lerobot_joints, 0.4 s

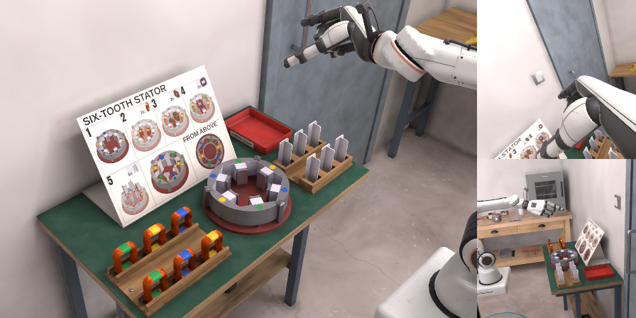R joints -17 -31 122 -73 40 120, 589 62 463, 81 35 -48, 48 -86 19, 96, tips 22 -15 175, 22 143 178, 9 62 106, -14 57 96, -30 56 86. Torso joints 388. Base. Camera -103 924 961, 56 -56 -61, -68 -73 4
{"j1.pos": -17.5, "j2.pos": -30.9, "j3.pos": 121.7, "j4.pos": -73.5, "j5.pos": 40.3, "j6.pos": 120.3, "grip.pos": 70, "thumb_x.pos": 21.6, "thumb_y.pos": -14.6, "thumb_z.pos": 175.4, "index_x.pos": 21.8, "index_y.pos": 143.5, "index_z.pos": 177.9, "middle_x.pos": 8.6, "middle_y.pos": 62.0, "middle_z.pos": 105.6, "ring_x.pos": -14.1, "ring_y.pos": 56.8, "ring_z.pos": 96.5, "little_x.pos": -30.4, "little_y.pos": 55.7, "little_z.pos": 86.2, "t1.pos": 388.0, "forward.pos": 0.0, "left.pos": 0.0, "turn_left.pos": 0.0}

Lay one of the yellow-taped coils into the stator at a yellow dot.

{"j1.pos": -23.5, "j2.pos": -23.1, "j3.pos": 118.0, "j4.pos": -72.3, "j5.pos": 43.4, "j6.pos": 111.3, "grip.pos": 50, "thumb_x.pos": 21.7, "thumb_y.pos": 6.1, "thumb_z.pos": 176.9, "index_x.pos": 21.8, "index_y.pos": 123.3, "index_z.pos": 178.2, "middle_x.pos": 8.6, "middle_y.pos": 61.7, "middle_z.pos": 106.0, "ring_x.pos": -13.7, "ring_y.pos": 57.2, "ring_z.pos": 94.2, "little_x.pos": -30.0, "little_y.pos": 55.0, "little_z.pos": 84.3, "t1.pos": 388.0, "forward.pos": 0.1, "left.pos": 0.0, "turn_left.pos": 0.0}
